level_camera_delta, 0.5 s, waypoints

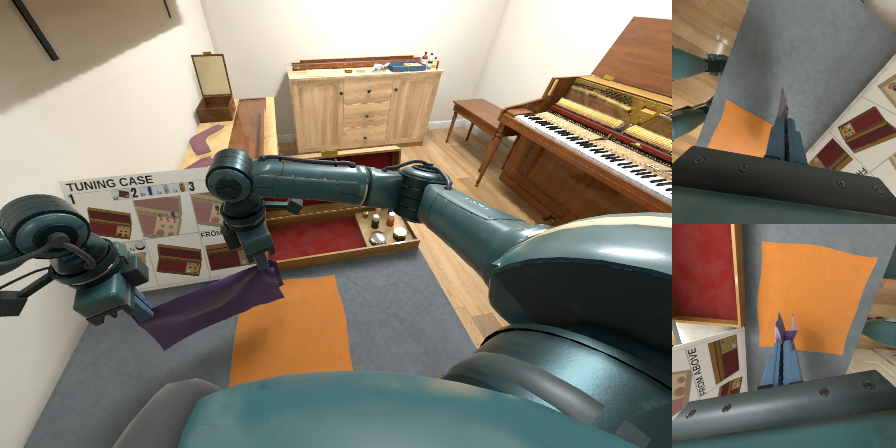R -152 411 314, 0 100 1, 49 0 -87, 2. L -336 412 209, 0 100 1, -50 0 87, 2. Base. Camera 594, 0 69 72, 100 0 0

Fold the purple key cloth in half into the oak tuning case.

R500500500500500500501 L500500500500500500501 B504498477
